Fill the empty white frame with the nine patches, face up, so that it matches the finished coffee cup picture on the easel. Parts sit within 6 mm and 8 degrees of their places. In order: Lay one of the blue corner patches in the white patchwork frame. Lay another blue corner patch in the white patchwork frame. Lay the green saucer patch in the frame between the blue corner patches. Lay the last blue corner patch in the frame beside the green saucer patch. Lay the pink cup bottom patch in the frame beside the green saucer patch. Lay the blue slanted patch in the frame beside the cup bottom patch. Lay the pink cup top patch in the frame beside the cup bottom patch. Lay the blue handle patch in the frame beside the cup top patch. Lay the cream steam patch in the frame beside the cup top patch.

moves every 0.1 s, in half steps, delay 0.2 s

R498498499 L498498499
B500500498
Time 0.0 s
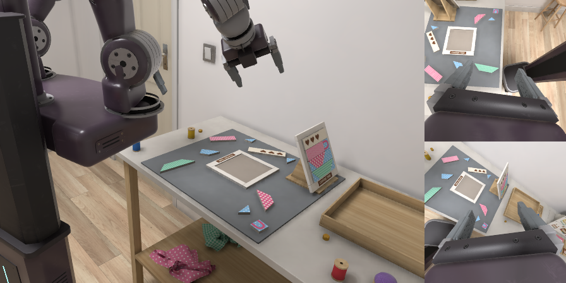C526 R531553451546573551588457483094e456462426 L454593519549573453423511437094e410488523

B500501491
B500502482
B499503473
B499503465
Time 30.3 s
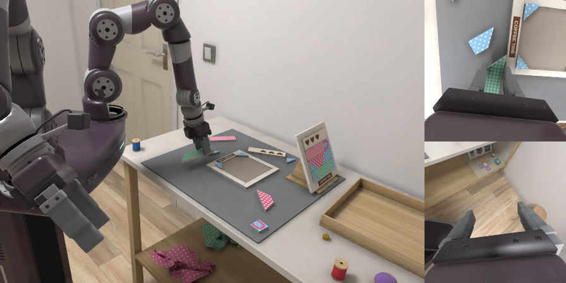C526 R462587345566573479520457412094e409497403 L503645525525594521563500423035e467524508

L595506518501492498500
L585510516501492498500
L568510513
L550508508499496497500
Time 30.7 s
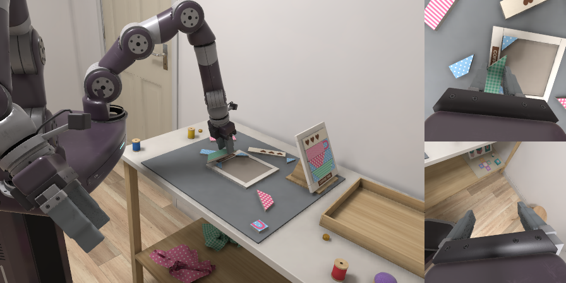C526 R462587345566573479520457412094e409497403 L523646529524595522568500427035e483528510

L527502506
hold
hold
hold
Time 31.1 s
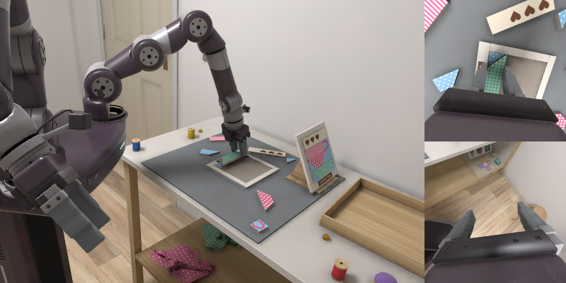C526 R462587345565573479520457412094e409497403 L534649531524594523570500429035e488533510

hold
hold
hold
L497496501
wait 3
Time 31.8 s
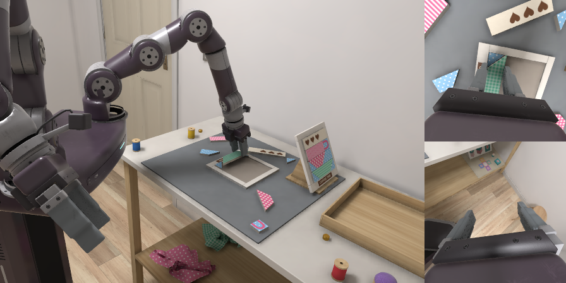C526 R462587345565573479520457412094e409497403 L534648531524594523570499429035e488533511

L497506498
L494512494501498498500
L496516495
L497516498
L496514500
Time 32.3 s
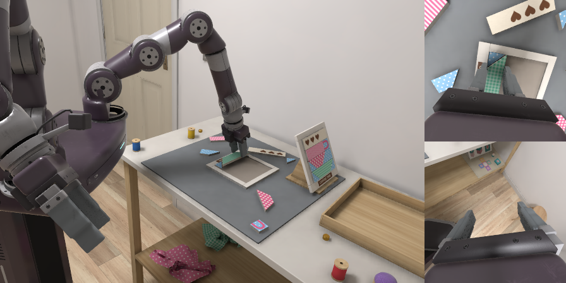C526 R462587345565573479520457412094e409497403 L534650531524594523571499429035e489534510

L496508502
hold
hold
hold
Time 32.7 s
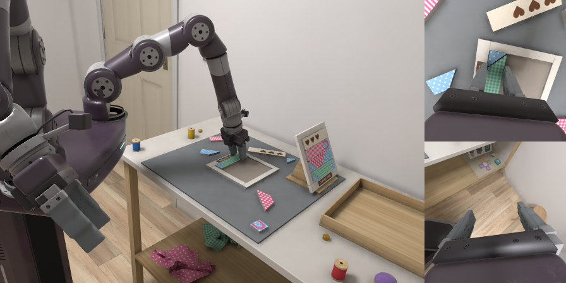C526 R462587345565573479520457412094e409497403 L534653531524594524571499429035e490536511

L498498499500500500510
L498498499500500500506
hold
hold
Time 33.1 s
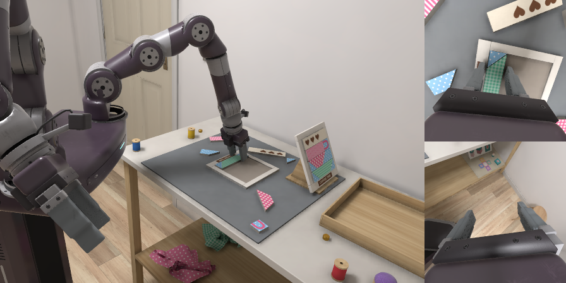C526 R462587345565573479520457412094e409497403 L533653531524594524571499429045e490536511

L497492501
L497480501
L512470500501500498495
L537468502502504497500
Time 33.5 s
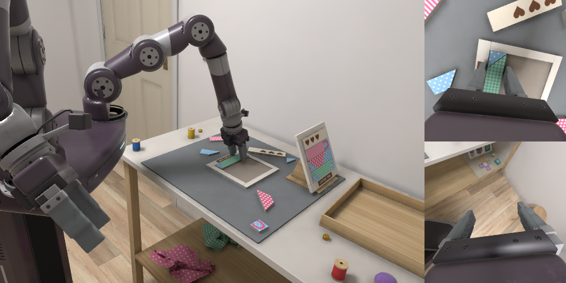C526 R462587345565573479520457412094e409497403 L533652531524594524571499429041e490536511

L562470504506506494495
L584474506508508491500
L597480508509508489500
L603486509509510489500
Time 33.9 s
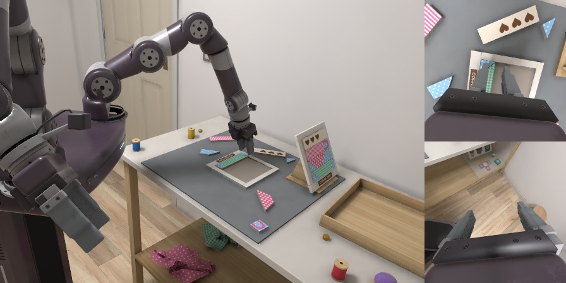C526 R462587345565573479520457412094e409497403 L543646531528592526569499427031e489534509

L602496508509510489500
L602502508510510488500
L597506508510508488500
L590508508508508488500
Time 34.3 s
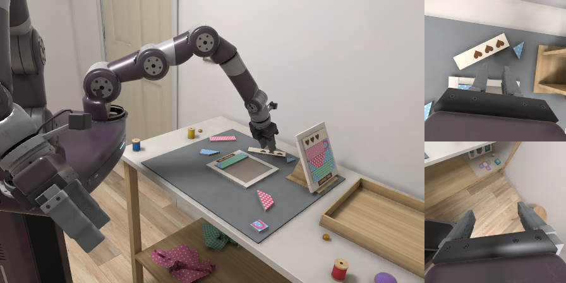C526 R462587345565573479520457412094e409497403 L564644533536589529564500423031e494543508

L576512508506508490500
L556514505505506492500
L534510503
L515504502
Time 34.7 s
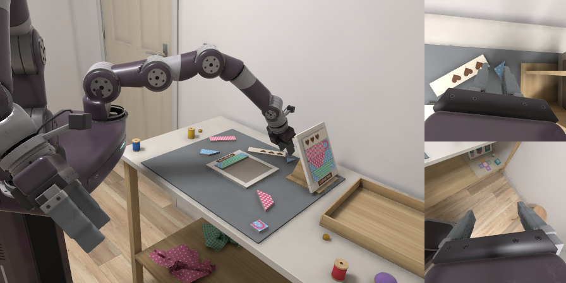C526 R462587345565573479520457412094e409497403 L582647534543585531559500419031e499558507

hold
hold
L498496499501500498500
hold
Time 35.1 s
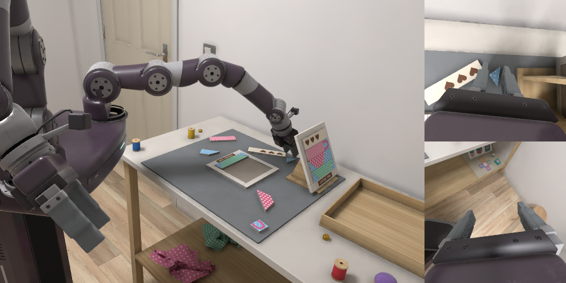C526 R462587345565573479520457412094e409497403 L585648535544584532559500419031e500565507

hold
hold
L499510497
L500522493499502497500
L499524494
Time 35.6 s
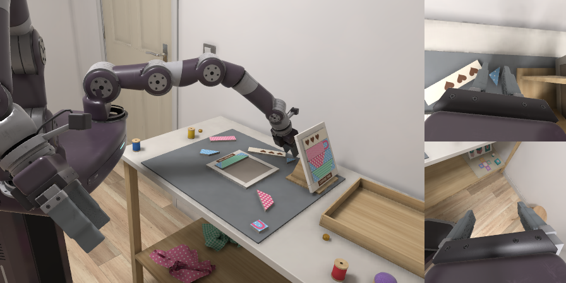C526 R462587345565573479520457412094e409497403 L585648535545583532559500419031e500565507

L497518498
L498510499
L498504499
hold
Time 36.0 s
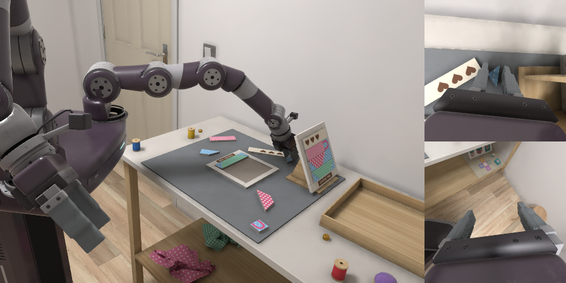C526 R462587345565573479520457412094e409497403 L585653534546583532558499419031e500568507

hold
L497498501500500500491
hold
hold
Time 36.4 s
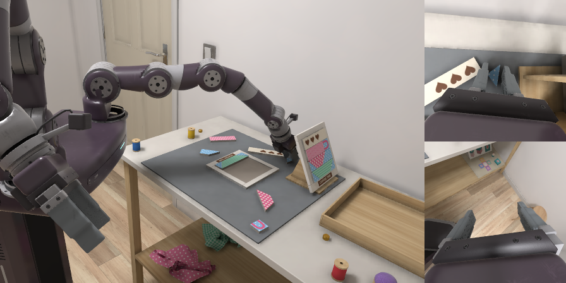C526 R462587345565573479520457412094e409497403 L585654534546583532558499419031e501569507

L498498499500500500497
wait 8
L498482499500500500494
L494468498
L479462499500508500500
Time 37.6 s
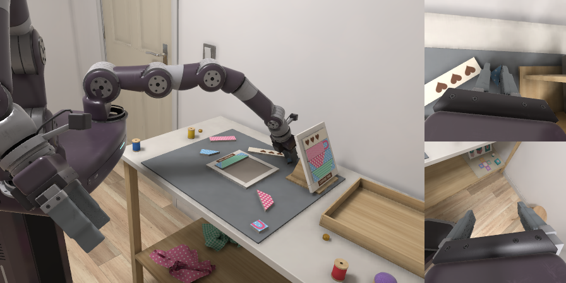C526 R462587345565573479520457412094e409497403 L585654534546583532558499419024e501569507

L461466499500518500500
L440466497500526500500
L429470495502532501500
L432482495500530500500
